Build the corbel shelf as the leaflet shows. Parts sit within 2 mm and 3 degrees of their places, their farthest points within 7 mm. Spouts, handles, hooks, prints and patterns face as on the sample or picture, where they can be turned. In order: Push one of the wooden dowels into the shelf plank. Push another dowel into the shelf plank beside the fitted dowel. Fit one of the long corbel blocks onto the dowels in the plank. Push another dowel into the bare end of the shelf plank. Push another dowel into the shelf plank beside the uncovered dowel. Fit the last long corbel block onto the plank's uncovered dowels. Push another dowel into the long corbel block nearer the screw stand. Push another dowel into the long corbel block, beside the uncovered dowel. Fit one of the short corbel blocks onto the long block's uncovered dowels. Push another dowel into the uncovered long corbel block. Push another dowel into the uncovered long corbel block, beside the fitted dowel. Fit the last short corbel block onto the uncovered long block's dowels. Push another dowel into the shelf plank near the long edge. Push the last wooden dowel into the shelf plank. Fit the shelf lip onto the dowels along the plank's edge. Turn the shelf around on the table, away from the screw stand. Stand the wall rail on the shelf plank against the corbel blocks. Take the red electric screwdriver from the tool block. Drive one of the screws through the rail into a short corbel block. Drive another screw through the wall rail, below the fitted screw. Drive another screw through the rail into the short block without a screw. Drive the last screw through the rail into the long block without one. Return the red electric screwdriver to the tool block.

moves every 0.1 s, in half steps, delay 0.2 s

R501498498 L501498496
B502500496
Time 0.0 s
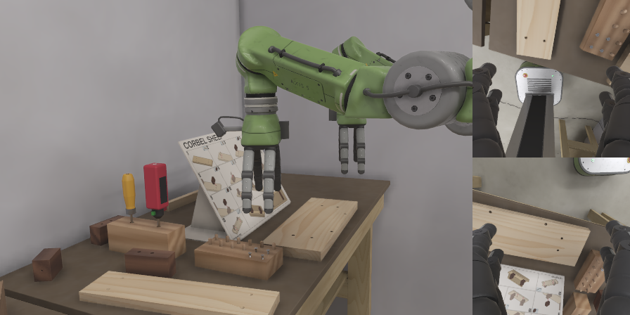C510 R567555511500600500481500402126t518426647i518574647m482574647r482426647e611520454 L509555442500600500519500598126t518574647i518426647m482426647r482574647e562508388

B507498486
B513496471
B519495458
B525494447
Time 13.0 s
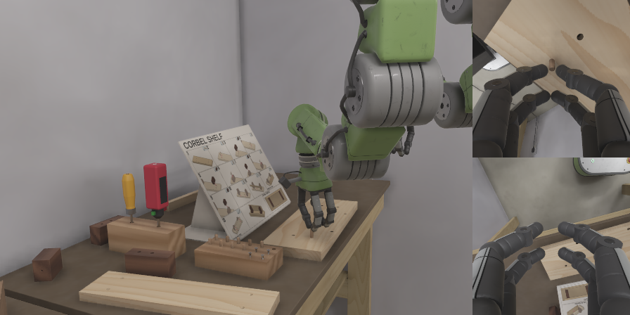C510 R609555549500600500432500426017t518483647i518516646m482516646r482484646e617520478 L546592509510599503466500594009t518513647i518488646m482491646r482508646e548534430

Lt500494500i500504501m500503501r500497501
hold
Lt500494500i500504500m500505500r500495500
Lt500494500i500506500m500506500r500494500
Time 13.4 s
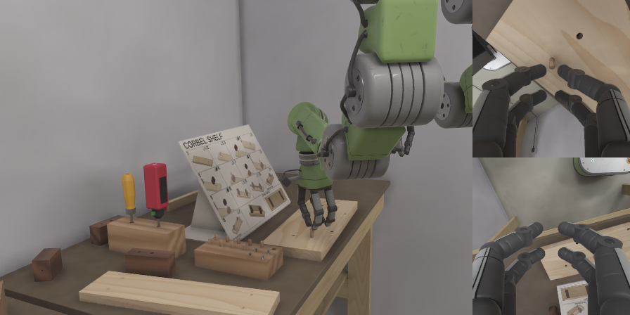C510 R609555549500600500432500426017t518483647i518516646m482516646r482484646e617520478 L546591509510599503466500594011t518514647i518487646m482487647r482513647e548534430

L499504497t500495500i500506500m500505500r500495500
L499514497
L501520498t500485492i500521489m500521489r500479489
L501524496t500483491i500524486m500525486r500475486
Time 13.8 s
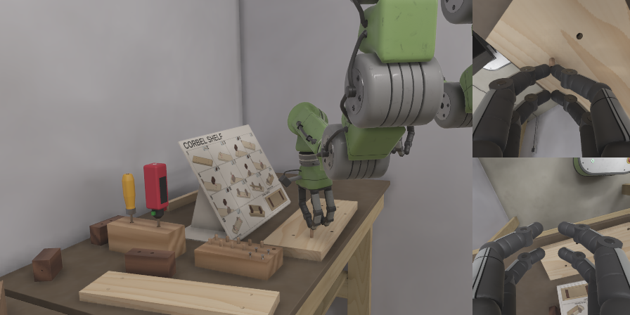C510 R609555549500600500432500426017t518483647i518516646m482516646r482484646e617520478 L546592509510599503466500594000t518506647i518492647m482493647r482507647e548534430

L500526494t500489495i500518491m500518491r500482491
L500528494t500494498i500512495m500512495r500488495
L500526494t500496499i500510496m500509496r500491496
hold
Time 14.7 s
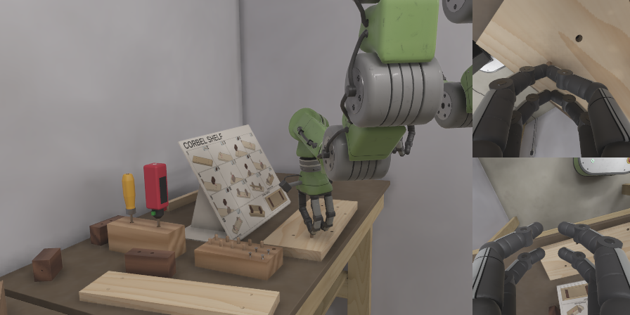C510 R609555549500600500432500426017t518483647i518516646m482516646r482484646e617520478 L546595510509600504466499594000t518500644i518491647m482494647r482506647e548535431

R447520493500510500500e494508498 L500464494t500501499i500497500m500498500r500502500
R427526485501514498500e491504495 L496454494t500503500e498490499
R408532471501518496500 L484450485500496500500t500510501i500494499m500494499r500507499e495490496
R395536460503522493500e486510492 L471452476500490500500t500515501i500490499m500489499r500511499e497496497
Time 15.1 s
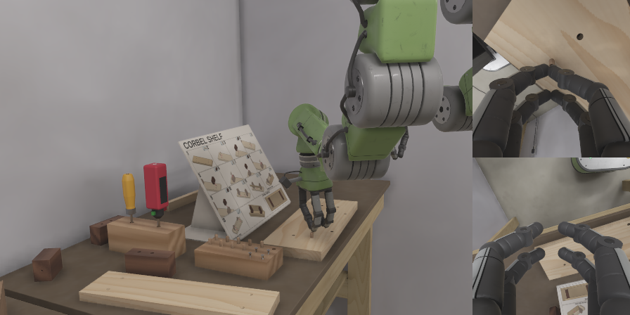C510 R603558549500600500429500429017t518483647i518516646m482516646r482484646e616522478 L546591509510599503466500594000t518502645i518490648m482493648r482507648e548534430

R389532454503522493500 L451456466500484500500t500518501i500485500m500484500r500516500
R390528447505522493500e482508497 L434468454500478500500t500519501i500482500m500481500r500518500e490502486
R392522442503522497500 L423476445500474500500t500519500i500481500m500481500r500519500
R395520439502520501500 L415480442500472500500t500515500m500485500r500515500
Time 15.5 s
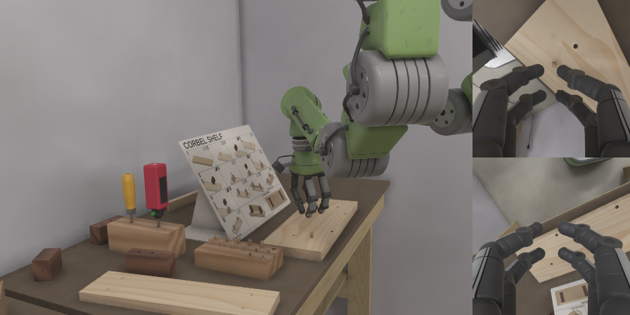C510 R581565542506600501420505440017t518483647i518516646m482516646r482484646e613524476 L540581505509599504460500591020t518517646i518481647m482484647r482516647e546533427

R395516439502516505500 L414484439500472500500i500493500
R396516437501514509500 L412486439500472500500
R396516435501514509500 L412486439499470502500t500501500
R397518433501512509500 L414484439499470502500
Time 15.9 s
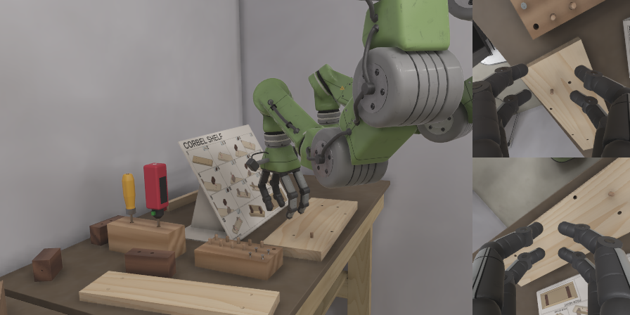C510 R558570529508600502412508453017t518483647i518516646m482516646r482484646e608527477 L522576493509599507442499581057t518536646i518464647m482465647r482535647e542535419

R402524431503510508500 L414484439500472500500
R406526426505510504500 L413484441500472500500
R404526425507510503500 L413484441500472500500
R404524427507508505500 L414484439500472500500
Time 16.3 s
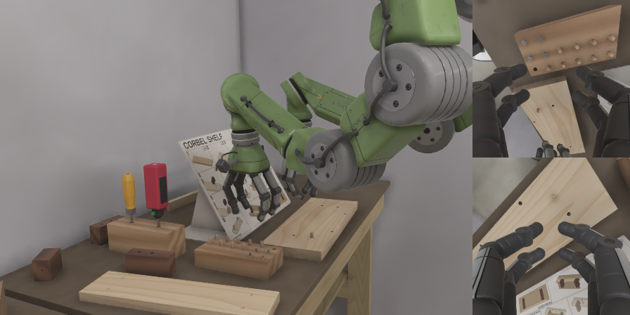C510 R536575515503600503408505461017t518483647i518516646m482516646r482484646e599532477 L503573480507599509426499567058t518537646i518463647m482464647r482536647e539534413

R400520430505508508500 L414484439500470500500
R402518437505508510500 L417484443500472500500
R423526454503506510500 L426486448500474500500
R449536470501502509500 L437488457500478500500
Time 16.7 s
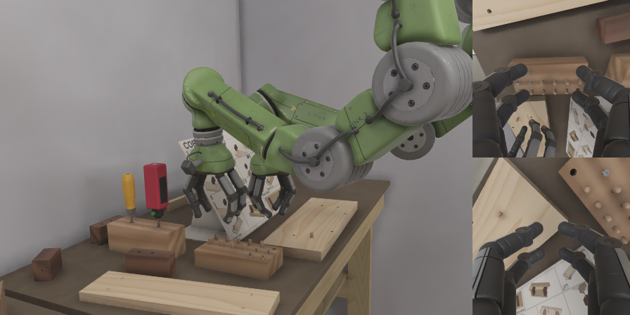C510 R515580500502600509405505468017t518483647i518516646m482516646r482484646e586534475 L484570467506599512413499549058t518537646i518463647m482464647r482536647e534532410

R478532485 L458490469500486500500
R496520499 L477492483500492500500
R503508503 L492494493499496502500
R504502501
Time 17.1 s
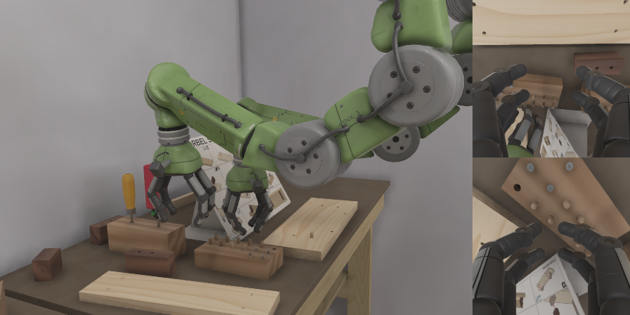C510 R502587492498599510405501470017t518483647i518516646m482516646r482484646e579535473 L470568458505599513406500535058t518537646i518463647m482464647r482536647e528530410

hold
hold
R502498501
hold
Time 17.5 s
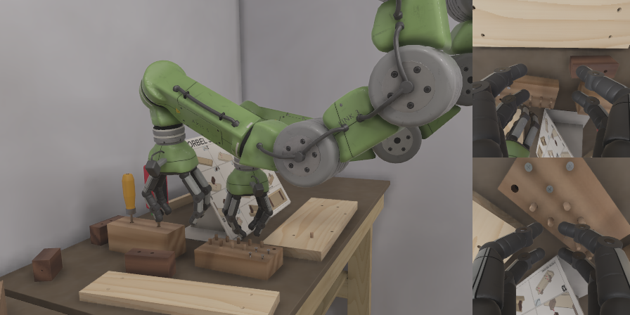C510 R502588492497599510405500470017t518483647i518516646m482516646r482484646e580535473 L468567457504599513406500533058t518537646i518463647m482464647r482536647e527530409

R503498503 L504498501
R505498504
L504498501
hold
hold
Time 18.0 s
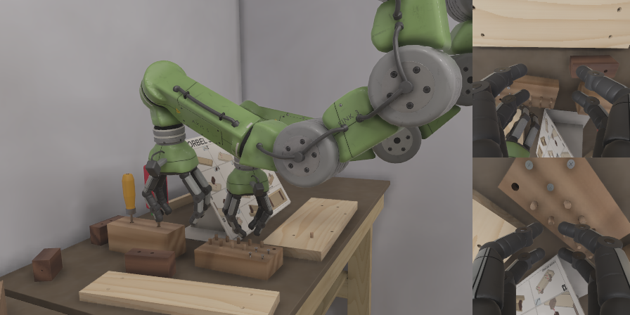C510 R502588493497599510405500470017t518483647i518516646m482516646r482484646e580535474 L468567457504599513406500533058t518537646i518463647m482464647r482536647e527530410

hold
R502504501
R502510501
R502516501
R502520501
R502516501
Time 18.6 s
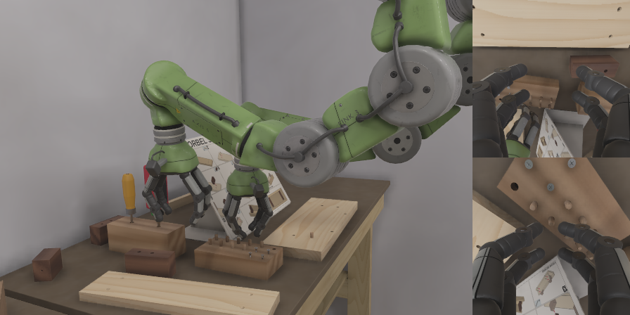C510 R502589493497599510405500470017t518483647i518516646m482516646r482484646e580535474 L468567457504599513406500533058t518537646i518463647m482464647r482536647e527530410

R502510501
R503504499
hold
hold
